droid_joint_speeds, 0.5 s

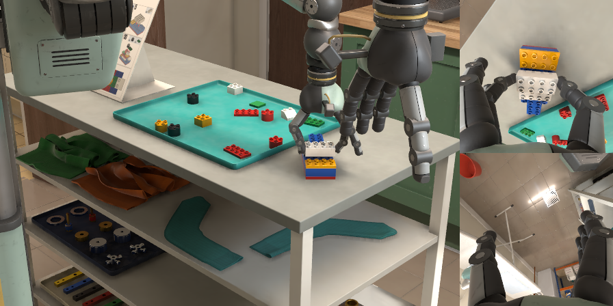R joints 3 130 -12 106 -70 36 18, 383 -551 345, 0 0 -100, 0 100 0, 126, tips 0 -75 145, 23 74 147, 0 74 147, -23 74 147. L joints 88 15 -109 78 -71 1 137, 574 75 61, 3 1 -100, -96 30 -2, 58, tips 0 40 145, 23 -79 145, 0 -36 146, -23 -78 145. Torso joints 819. Base. Camera -42 -1297 702, 26 88 -40, 96 -29 -1

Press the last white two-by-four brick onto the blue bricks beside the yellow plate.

[0.00, 0.00, 0.00, 0.00, 0.00, 0.00, 0.00, 0.00, 0.000, 0.000, 0.000, 0.000, 0.000, 0.000, 0.000, 0.000, 0.000, 0.000, 0.000, 0.000, -0.04, -0.01, -0.01, -0.03, 0.03, -0.02, -0.02, 0.66, 0.000, 0.000, 0.000, 0.000, 0.000, 0.000, 0.000, 0.000, 0.000, 0.000, 0.000, 0.000, 0.000, 0.000, 0.000, 0.000]
